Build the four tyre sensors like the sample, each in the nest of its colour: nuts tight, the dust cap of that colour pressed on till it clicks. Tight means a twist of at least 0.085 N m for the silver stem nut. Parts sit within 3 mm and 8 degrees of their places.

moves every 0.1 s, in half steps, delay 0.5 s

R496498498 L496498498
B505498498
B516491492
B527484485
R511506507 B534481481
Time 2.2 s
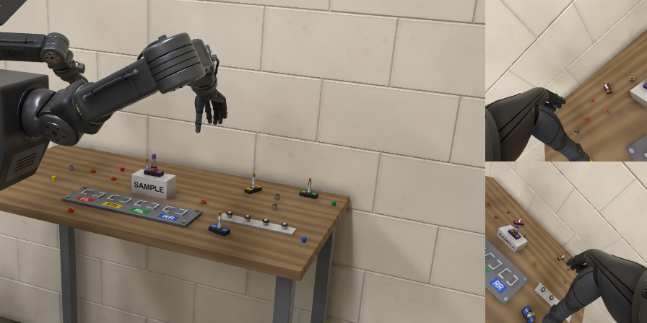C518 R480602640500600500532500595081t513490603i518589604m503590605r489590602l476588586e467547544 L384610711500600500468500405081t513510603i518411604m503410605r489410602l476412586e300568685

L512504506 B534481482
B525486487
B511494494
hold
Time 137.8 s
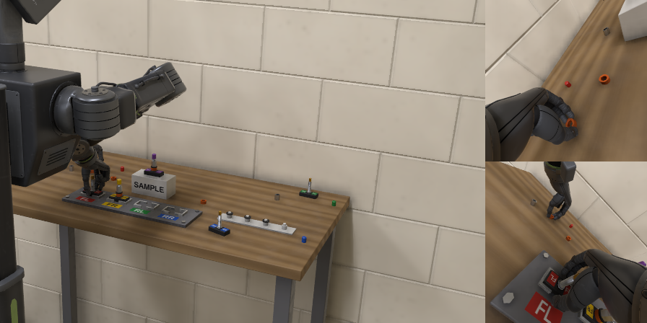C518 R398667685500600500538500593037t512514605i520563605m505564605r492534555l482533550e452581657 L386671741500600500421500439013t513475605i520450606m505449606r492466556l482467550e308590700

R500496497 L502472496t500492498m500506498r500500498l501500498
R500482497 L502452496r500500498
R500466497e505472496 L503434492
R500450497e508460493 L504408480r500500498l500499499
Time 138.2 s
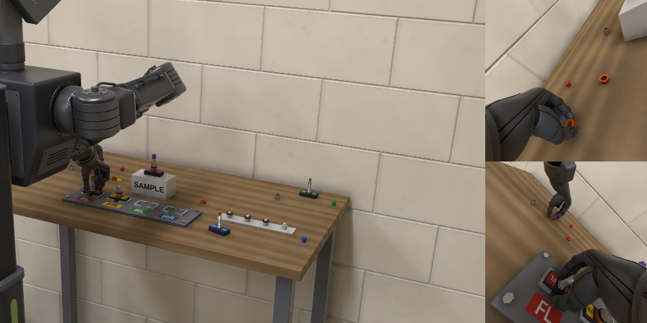C518 R398667685500600500538500593037t512514605i520563605m505564605r492534555l482533550e451581657 L386671741500600500421500439011t513474605i520450606m505449606r492466554l482467549e308590700

R502440499t500503500i500498500m500498500e503452492 L506386468
R503434497t501505500e504438489 L511376448
R510434494500496500500t500503500e504426483 L516378427t500491497i500504498m499506497r500499499l500499499
R538438486500490500500t500504499i500498500m500498500e534424465 L521392405t500490497m499507497r500499499l500500498
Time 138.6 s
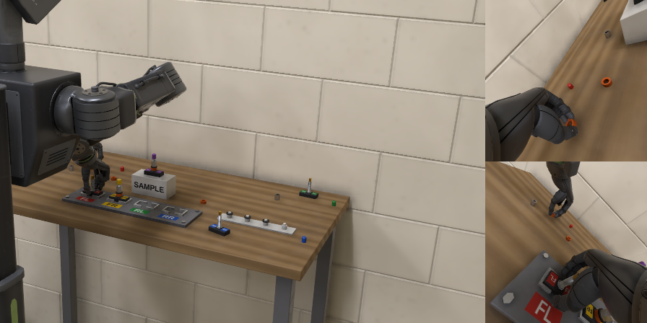C518 R398666685500600500538500593037t512514605i520563605m505564605r492534555l482533550e452579657 L386666741500600500421500439011t513474605i520451606m506449606r492466551l483467546e306587700

R571442478500484500500t500499500i500499500m500499500e568432444 L523408387t500489497r499499498l500500498
R604452470500480500500t500499500e611454417 L526430374l500500498
R624462463500476500500 L529450363l500499499
R635474460500474500500e641494369 L531478356i499504499r500499499e529478506
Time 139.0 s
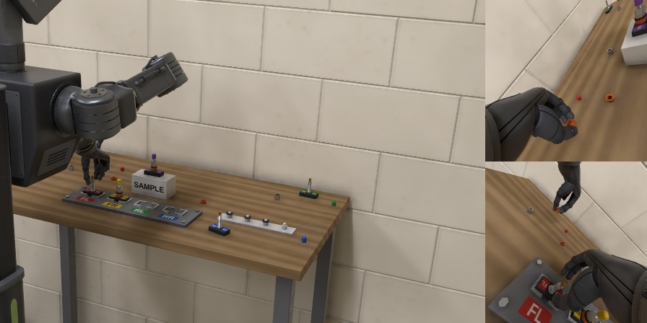C518 R398656685500600500538500593032t513517605i520562605m505562605r492534555l482533550e453569655 L387648736500600500421501438011t513474605i520451606m506449606r492466550l482466546e301578698

R638482457500474500500e644524346 L531500356e545488512
R638488457500474500500e638552324 L528532362
R639494456500474500500e618570307 L526558374
R640498457500474500500e590578302 L519578404
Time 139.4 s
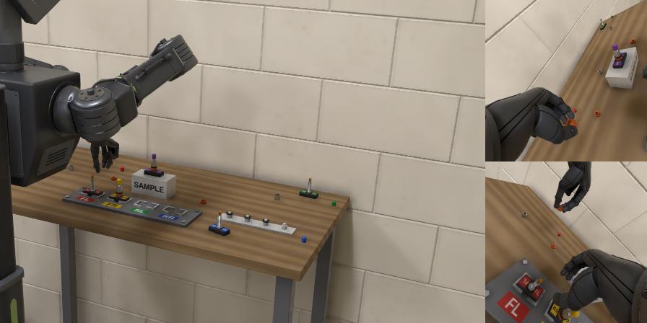C518 R408648683500600500531500595030t513518604i520561605m505561605r492534555l482533550e462561648 L390635721501600501421501438010t513473605i520451605m505450606r491465548l482466544e299572697

R640502457500474500500e562582303 L512584434
R640504457500474497500e536578315 L504574465
R640506457500474497500e513570338 L498558483
R640510457500474497500e497554365 L498534494
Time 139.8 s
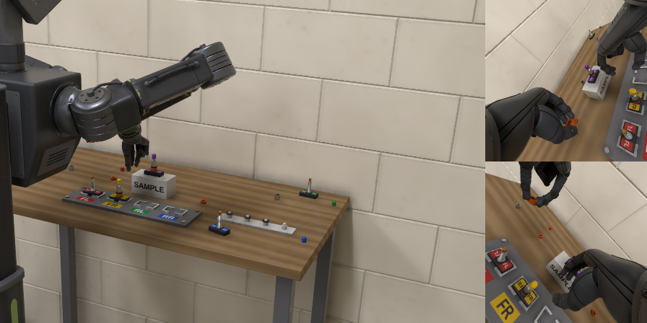C518 R433644676500600500514500599030t513518605i520561605m505561605r492534555l482533550e491566616 L396635696500600501421500438010t513473605i520451605m505450606r491464548l482465543e308571699

R639516459502474499500e491542392
R639522459502474499500
R636528461502474499500
R627538464502474499500
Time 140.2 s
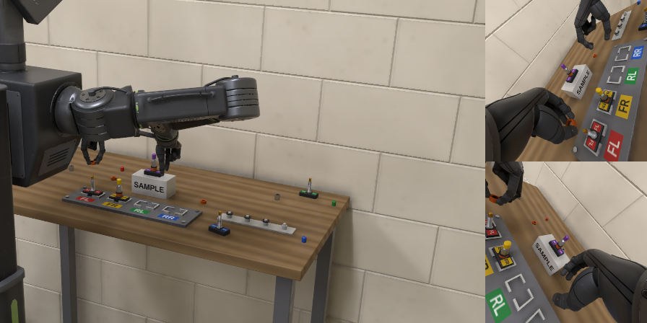C518 R457645670499600500499500600030t513518605i520561605m505561605r492534555l482533550e500579585 L398648685500600500421500438010t513473605i520451605m505450606r491464547l482465543e315580702

R610548468500476497500
R578548477500480497500
R548544485500486497500
R522530492
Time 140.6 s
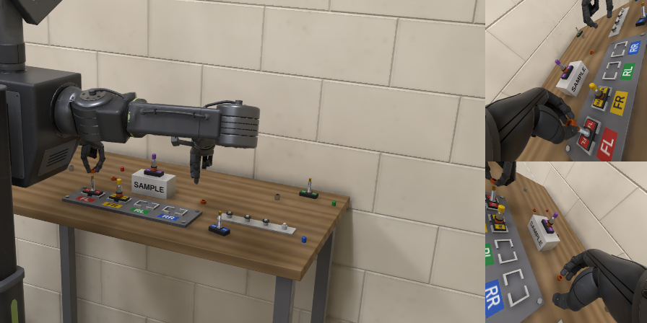C518 R480648663499600500484500599030t513518605i520561605m505561605r492534555l482533550e498585569 L398651685500600500421500439010t513473605i520451605m505450606r491464547l482465543e315581702

R507514496
hold
hold
hold
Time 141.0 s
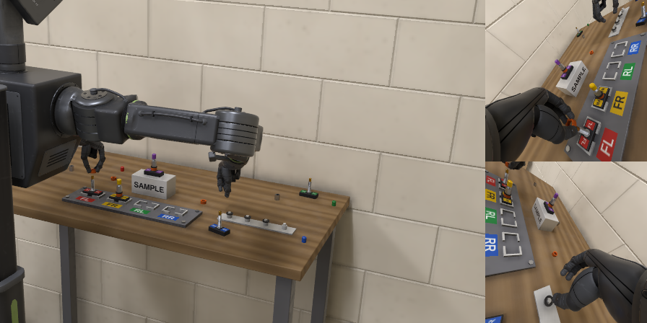C518 R497655659499600500472500596030t513518605i520561605m505561605r492534555l482533550e498586568 L399651685500600500421500439010t513473605i520451605m505450606r491464547l482465543e315581702

hold
hold
R496498501 L496500498
R494498502 L494500500
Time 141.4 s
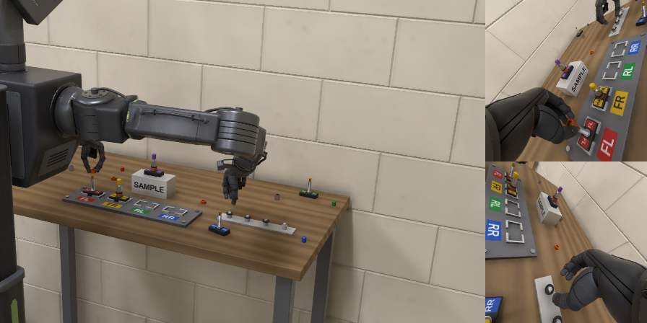C518 R499658658500600500470500595030t513518605i520561605m505561605r492534555l482533550e498586569 L398651685500600500421500439010t513473605i520451605m505450606r491464547l482465543e315581702

hold
L496500501
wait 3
R496514498 L496506498t499490497
R496530498 L496514498t499491497i499503499m500506497
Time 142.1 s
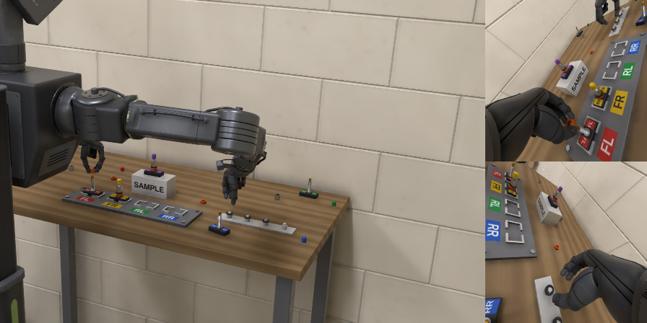C518 R499658658500600500470500595030t513518605i520561605m505561605r492534555l482533550e498586569 L398651685500600500421500439010t513473605i520451605m505450606r491464547l482465543e315581702

R496540498 L496520498
R496542498 L497522500t500492498
R496538498 L499524498r500500501l500500501
R497532497t500503500i500497500m500498500 L499526498m500505498l500501501
R496520498t500505500i500495500m500495500 L499534498t500492498i500502500
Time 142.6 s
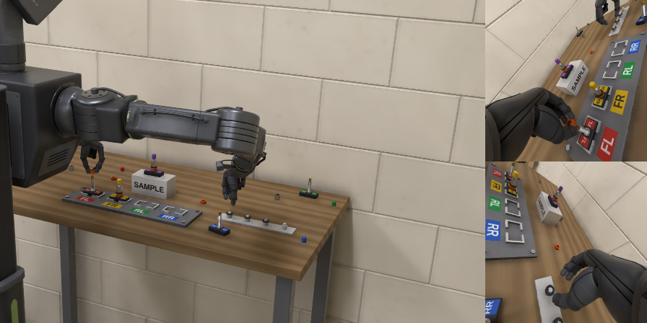C518 R499660658500600500470500595030t513518605i520561605m505561605r492534555l482533550e498587570 L398652685500600500421500439010t513473605i520451605m505450606r491464547l482465543e314582702

Rt500505500 L496544498
Rt500505500i500495500m500495500 L496544498e510526499
R499500498t500504500i500495500m500495500 L496538498t500494498m500504498e510520499
Rt500504500i500495500m500495500 L499522498t500498500i500501500m500501500e507514499
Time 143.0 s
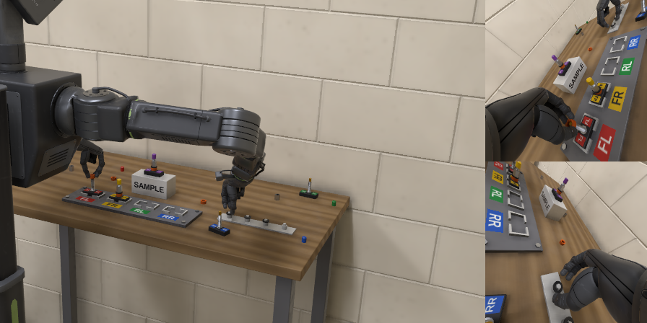C518 R499667658500600500470500595030t513518605i520561605m505561605r492534555l482533550e499587572 L398656685500600500421500439011t512474605i520451605m505450606r492464548l482465543e315585702

Rt500504500i500495500m500495500 Lt500501500i500499500m500499500
Rt500501500i500498500m500499500 Lt500501500i500498500m500499500
Rt500505498i500498499m500499499r500500499l500500499 L497500500t500502500i500497500m500498500
Rt500507498m500498499r500500497l500500498 Lt500502500i500497500m500498500
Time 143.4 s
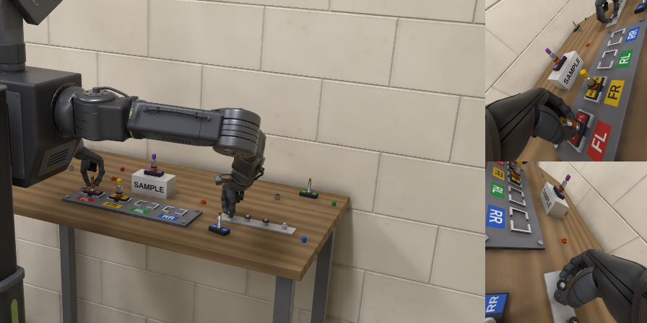C518 R499669658500600500470500595017t513524605i520554605m505554605r492534555l482533550e499588573 L398663685500600500421500439011t512474605i520451606m505449606r492464549l482466544e316590702

R497498500t500508498i500496499m500496499 Lt500505500i500493500m500495500r500500501l500500501
Rl501500498 Li499492499m500493499l500501503
Rr500500498l501500498 Lm500495499r500503503
Ri499496499r500500498 Li500497500r500502503l500500503
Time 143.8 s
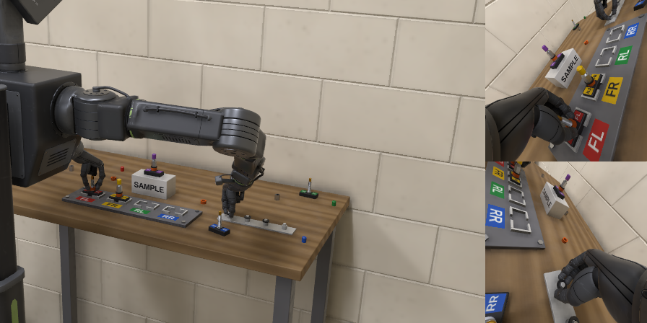C518 R499669658500600500470500595015t513525605i520551606m505552605r492534555l482533550e499587573 L398665685500600500421500439015t512476605i521449606m505448606r492464549l482466544e316591702

Lr500501502
Lr500500502
Rt501507499r500501499l500501499 L497496497l501500501
L497484497r500500502
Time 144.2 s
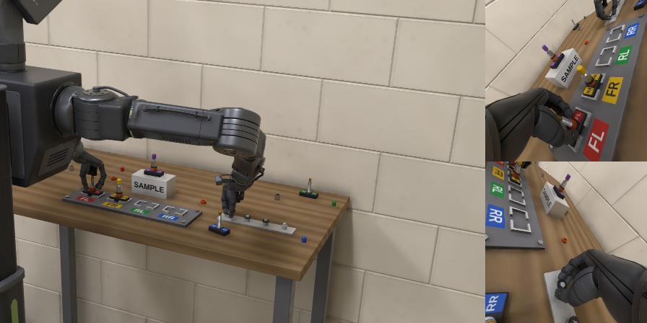C518 R499669658500600500470500595013t513526604i521551606m505552606r492534553l482533548e499587573 L398665685500600500421500439025t512480605i520442605m505442605r492464549l481466546e316591702

L497468500r500500502
L497454500l500500501
L497446500r500500502
L499442498r500500501e494454500
L494444500500504500500l500501501
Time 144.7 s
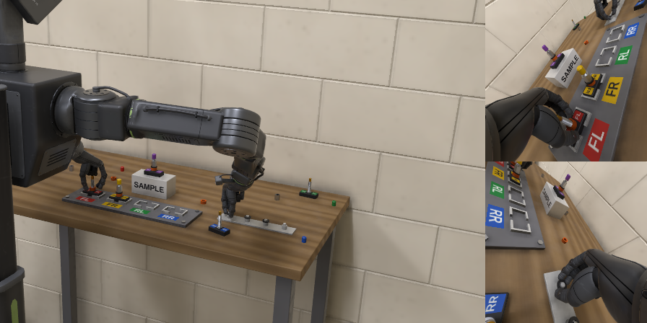C518 R499669658500600500470500595013t513525605i520551606m505552606r492534551l482533546e499587573 L398664685500600500421500439027t512481605i520441606m505441605r492466553l482466548e316591702

L480452504502512496500
R499496498 L464460510502520493500
R496486498 L441470517502530490500
R496474498 L425478520504538489500l501500500
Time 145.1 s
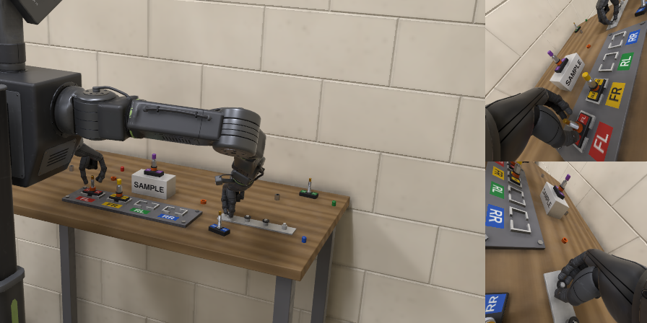C518 R499669658500600500470500595013t513525605i520551606m505552606r492535550l482534546e499587573 L398657685500600500421500439027t512481605i520441606m505441605r492466555l482466549e315585702

R494456500 L413488522504542486500
R490440501 L412494524505542485500
R477420504 L410498525505542485500e379500428
R460404509 L412504524504542486500e394500427
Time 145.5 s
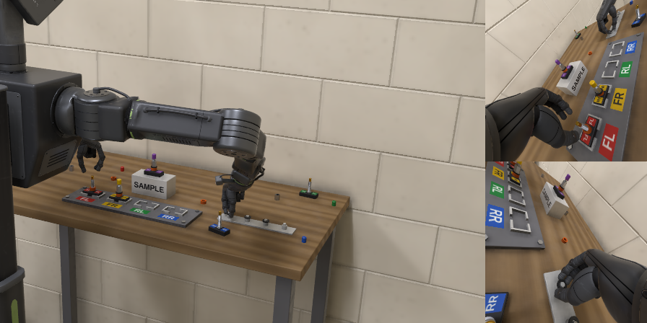C518 R499669658500600500470500595013t513525605i520551606m505552606r492535550l482534546e499588573 L395650686502600501417502445027t512481605i520441606m505441605r492466555l482467550e305580700

R437398515 L416510523504540486500e417494435
R416402523t502507498r500501499 L427516523504536486500e444488451
R399414527 L448518519505528488500e467498468
R389426531 L468518515505520490500
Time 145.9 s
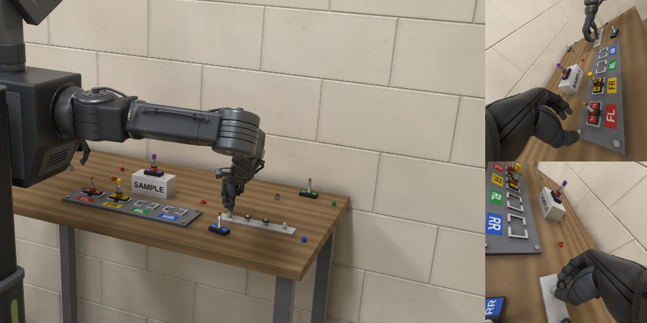C518 R498661658500600500470500595013t513525605i520551606m505552606r492535550l482534546e498587569 L381648690510599502407510466027t512481605i520441606m505441605r492466555l482467550e283578690

R380440533 L484512509
R374450532
R370460533
R369468532
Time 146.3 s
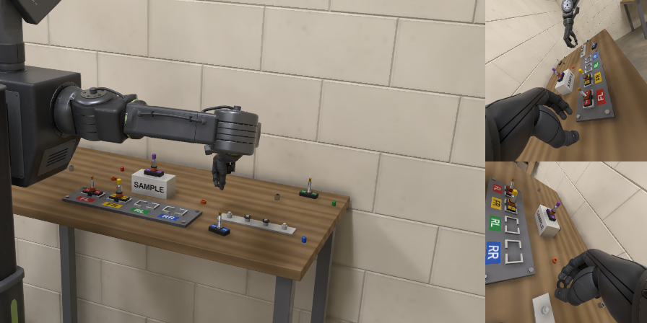C518 R489647661500600500470500595013t513525605i520551606m505551606r492535550l482534546e498585567 L369649693517599501402517486027t512481605i520441606m505441605r492466555l482467550e273578681

R367476533
R366482535t499507498
R366490535e489470624
R366496535e476472634
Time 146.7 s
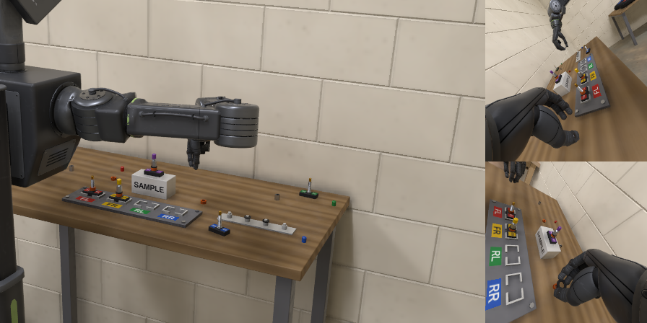C518 R468635667501600500470500595013t514525605i520551606m505551606r492535550l482534545e499581577 L365652695521598501402521495027t512481605i520441606m505441605r492466555l482467550e270579679

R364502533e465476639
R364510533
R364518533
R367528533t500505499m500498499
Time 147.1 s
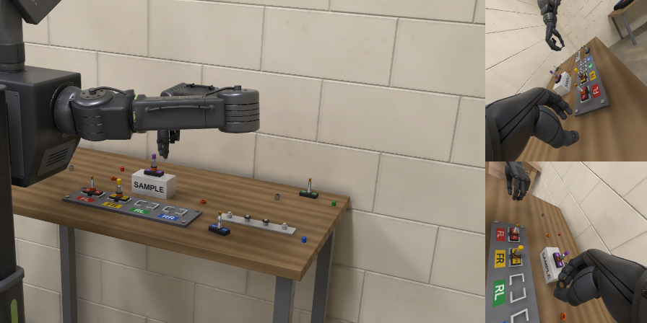C518 R446632673501600500470501595013t514525605i520551606m505551606r492535550l482534545e499577595 L365652695521598501402521495027t512481605i520441606m505441605r492466555l482467550e270579679

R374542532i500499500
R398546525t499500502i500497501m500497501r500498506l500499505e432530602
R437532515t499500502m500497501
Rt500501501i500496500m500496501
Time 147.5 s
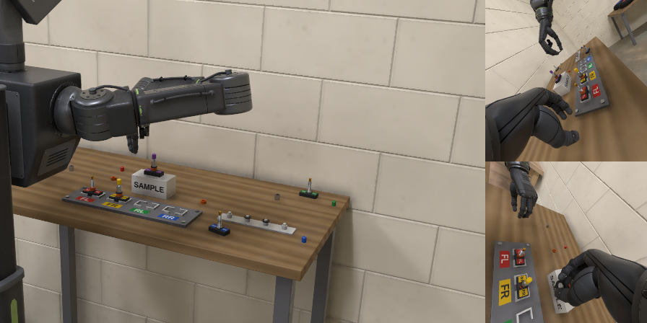C518 R424632679501600499470501595006t513530604i520548605m505549605r492535550l482534545e491574619 L365652696521598501402521495027t512481605i520441606m505441605r492466555l482467550e270579679

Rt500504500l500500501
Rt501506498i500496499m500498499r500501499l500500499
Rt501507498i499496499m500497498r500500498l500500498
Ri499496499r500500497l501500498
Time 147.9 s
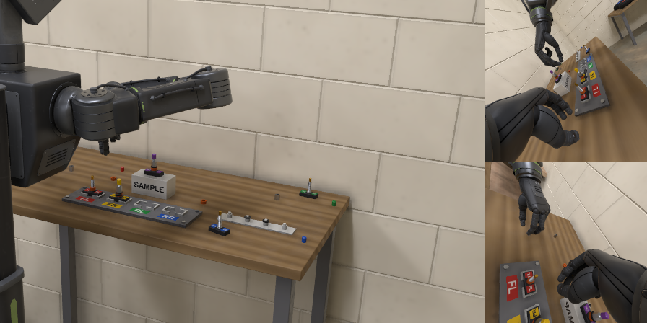C518 R406638683501600499470501595002t513533603i520547605m505548604r492535551l482533546e482577634 L365652696521598501402521495027t512481605i520441606m505441605r492466555l482467550e270579679

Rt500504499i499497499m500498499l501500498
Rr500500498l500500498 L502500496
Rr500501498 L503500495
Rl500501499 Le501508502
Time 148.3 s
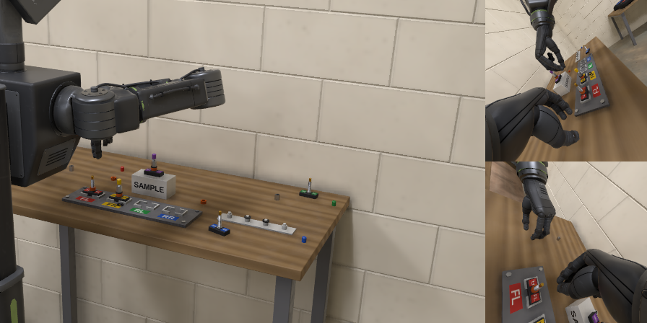C518 R402640684500600500470500595000t513535604i520543605m505544605r492534555l482533550e479578638 L365652695521598501402521495027t512481605i520441606m505441605r492466555l482467550e270579679

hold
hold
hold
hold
